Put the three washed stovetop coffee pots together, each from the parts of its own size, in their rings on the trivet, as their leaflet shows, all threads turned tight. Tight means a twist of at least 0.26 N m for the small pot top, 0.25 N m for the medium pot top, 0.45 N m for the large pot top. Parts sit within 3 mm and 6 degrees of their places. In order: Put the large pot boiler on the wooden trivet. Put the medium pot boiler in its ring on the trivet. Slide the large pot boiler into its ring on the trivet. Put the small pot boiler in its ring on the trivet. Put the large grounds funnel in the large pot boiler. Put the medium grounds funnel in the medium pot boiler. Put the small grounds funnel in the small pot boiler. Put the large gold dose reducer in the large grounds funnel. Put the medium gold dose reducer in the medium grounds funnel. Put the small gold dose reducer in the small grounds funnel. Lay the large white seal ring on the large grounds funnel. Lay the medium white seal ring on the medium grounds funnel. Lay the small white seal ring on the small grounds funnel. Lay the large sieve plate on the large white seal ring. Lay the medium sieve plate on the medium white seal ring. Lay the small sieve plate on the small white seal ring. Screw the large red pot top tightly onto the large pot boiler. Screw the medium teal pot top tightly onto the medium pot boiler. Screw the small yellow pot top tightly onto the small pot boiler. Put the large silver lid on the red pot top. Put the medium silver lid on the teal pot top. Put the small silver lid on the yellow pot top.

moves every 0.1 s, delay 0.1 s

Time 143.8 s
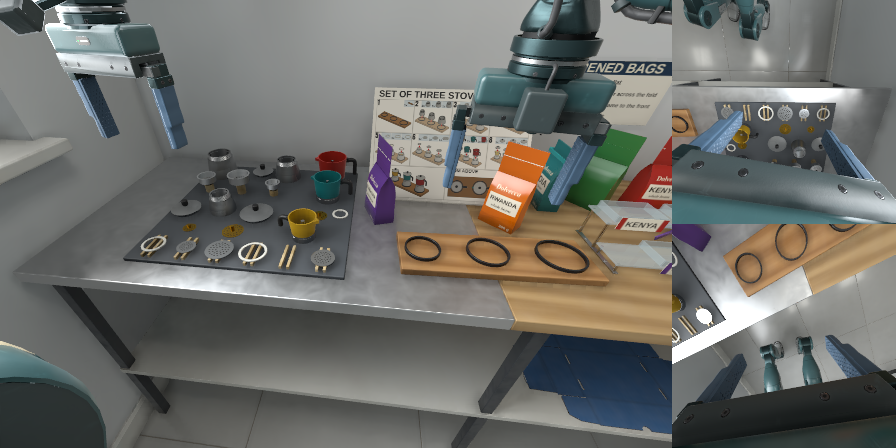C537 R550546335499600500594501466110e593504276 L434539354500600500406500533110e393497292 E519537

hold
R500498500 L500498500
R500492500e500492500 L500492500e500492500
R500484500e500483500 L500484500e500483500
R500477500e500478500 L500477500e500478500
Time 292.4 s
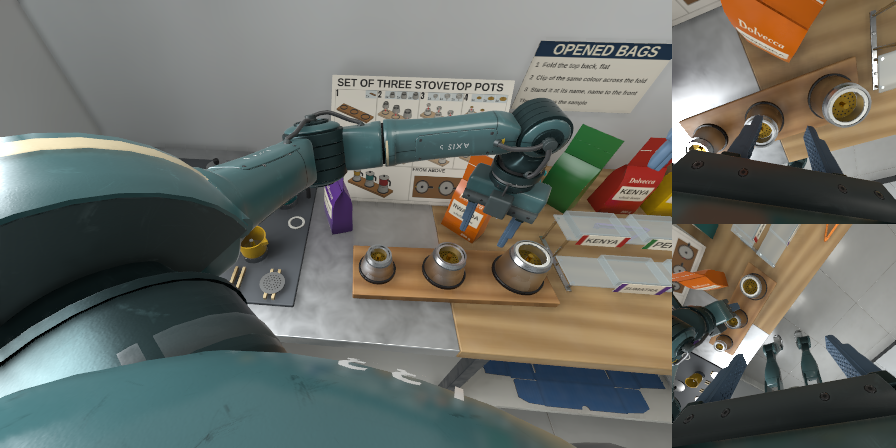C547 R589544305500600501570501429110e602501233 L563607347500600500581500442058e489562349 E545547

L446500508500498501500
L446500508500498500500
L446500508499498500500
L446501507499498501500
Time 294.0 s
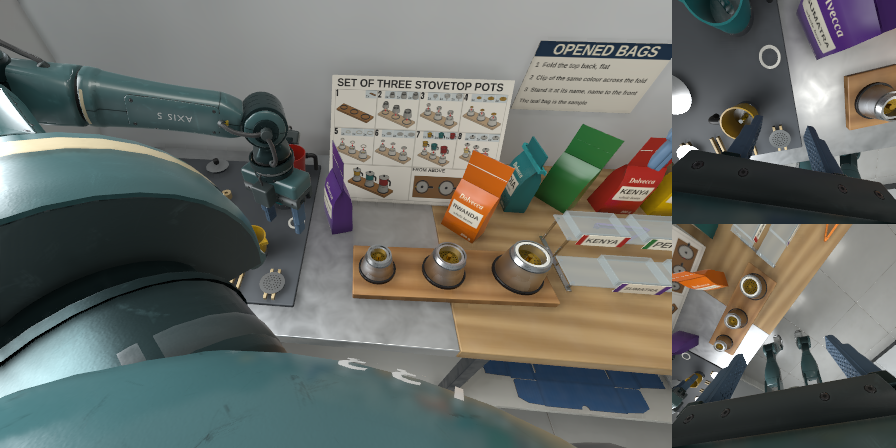C547 R589544305500600501570501429110e602501233 L470609354500600500587500451058e403530330 E545547

L445503498500498500500e484469462
L445503498500498500500e488473464
L445504497500498501500e491477467
L446504497
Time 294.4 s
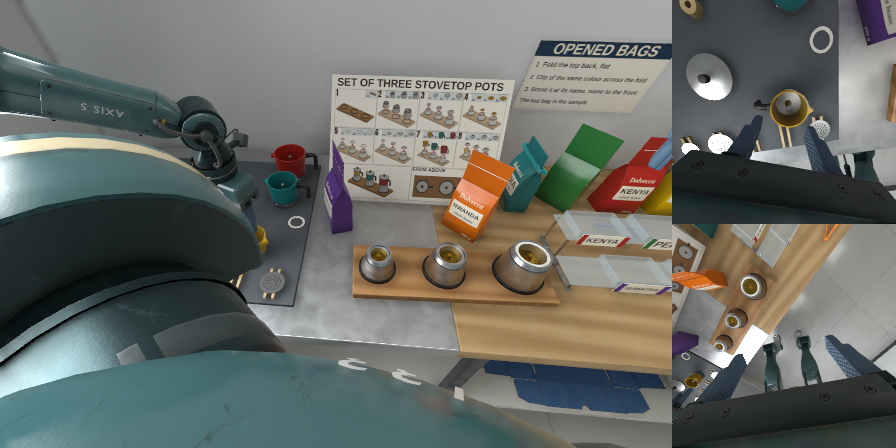C547 R589544305500600501570501429110e602501233 L447610353500600500589500454058e396516314 E545547

L446504496500498500500
L445504495500498500500
L446505494500498501500
L447505493500498501500e495498478
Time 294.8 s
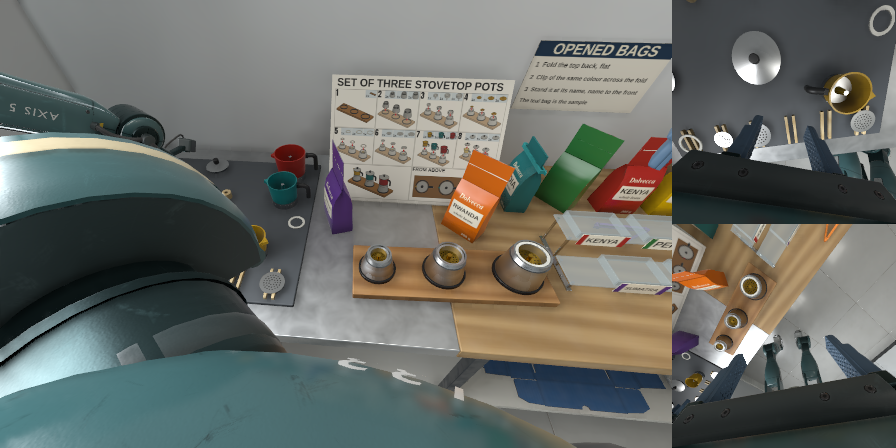C547 R589544305500600501570501429110e602501233 L421612351500600500590500457058e394508299 E545547

L446505493e494503479
L446506492500498500500e494505481
L446507492e494507484
L447508491500498501500e494509487
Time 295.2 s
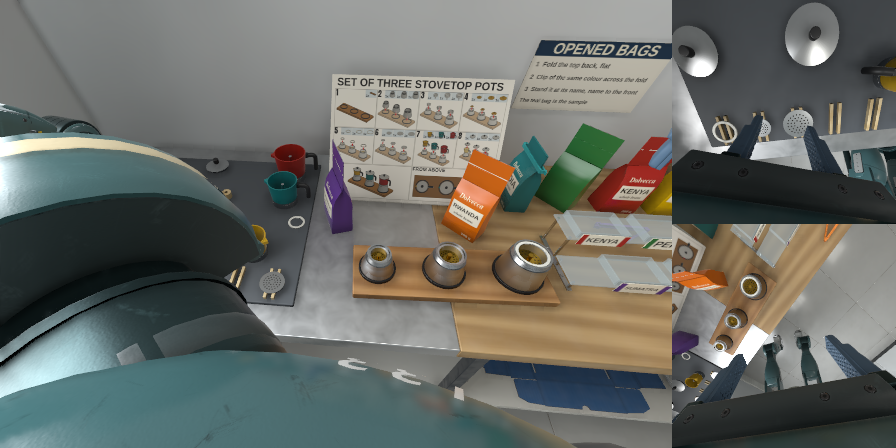C547 R589544305500600501570501429110e602501233 L401613348500600500591500459058e392509292 E545547

L448508490e494511488
L454509491500499501500e494514490
L461510492500499501500
L473510494
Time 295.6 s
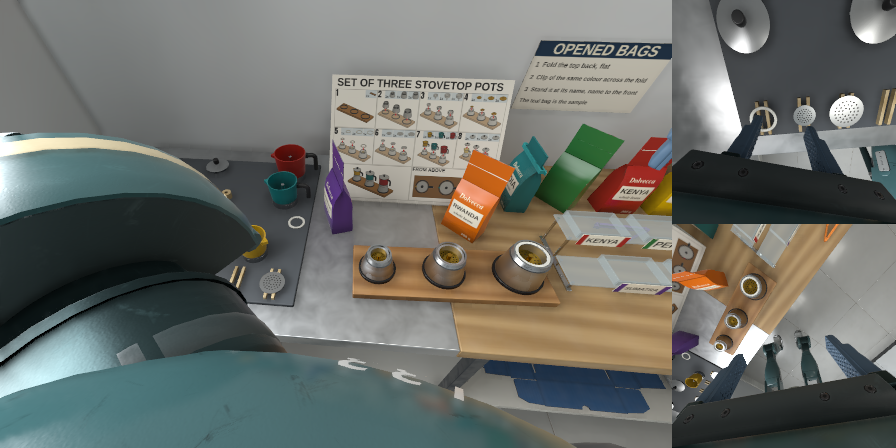C547 R589544305500600501570501429110e602501233 L380617344500600500592500461058e389515287 E545547

L483509497500499500500
L492506499
hold
hold
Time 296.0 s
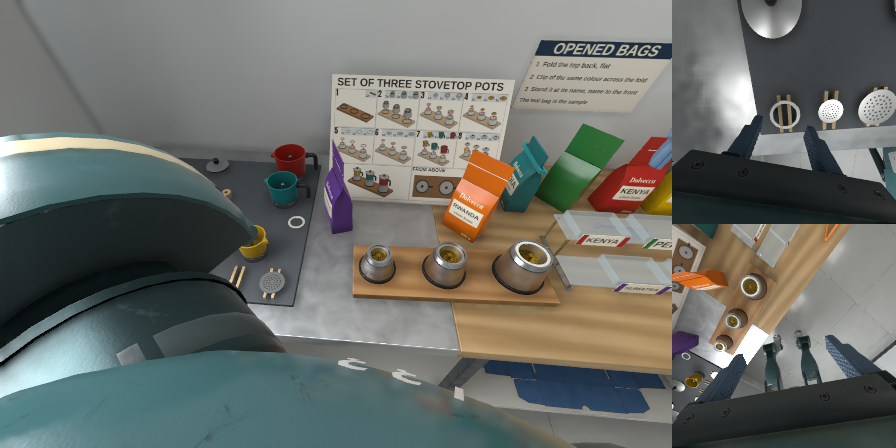C547 R589544305500600501570501429110e602501233 L371621343500600500592500462058e388519286 E545547

hold
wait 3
L500500501
hold
hold
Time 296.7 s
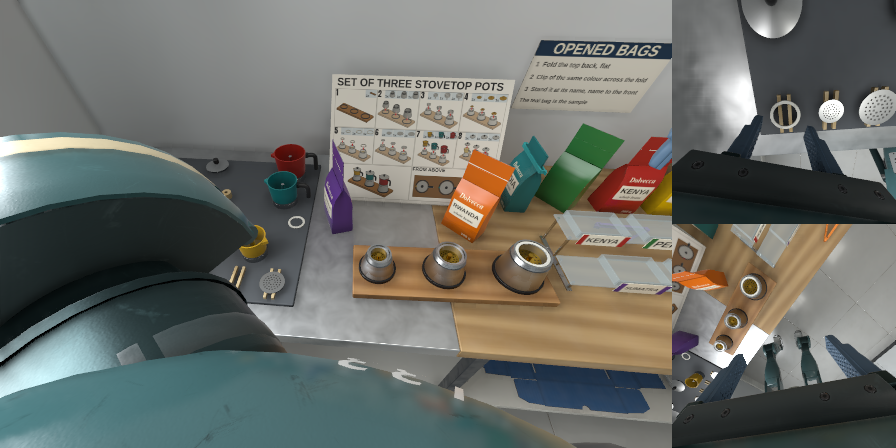C547 R589544305500600501570501429110e602501233 L371621343500600500592500462058e388519287 E545547

hold
L501509500
L502518500
L502520501
